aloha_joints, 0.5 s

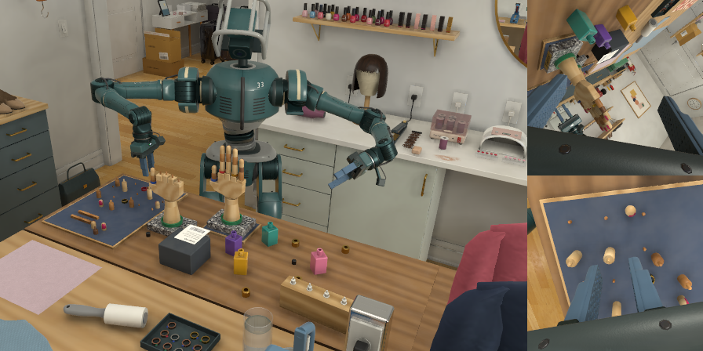R joints 102 85 -104 126 -88 84 -27, 341 -338 137, 2 8 -100, 93 -38 -1, 30. L joints 53 66 -50 80 138 -62 -123, 545 304 212, 37 -85 -38, 72 0 70, 100. Torso joints 437. Base. Camera 2016 -13 960, -89 5 -45, 4 100 3
[0.933, 1.153, -0.874, 1.394, 2.411, -1.088, -2.142, 0.91, 1.775, 1.477, -1.812, 2.197, -1.529, 1.466, -0.467, 0.28, 0.437, 0.000, 0.000, 0.000]

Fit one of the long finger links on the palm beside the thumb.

[0.932, 1.153, -0.874, 1.395, 2.411, -1.087, -2.141, 0.91, 1.670, 1.486, -1.876, 2.255, -1.697, 1.406, -0.329, 0.28, 0.437, 0.000, 0.000, 0.000]
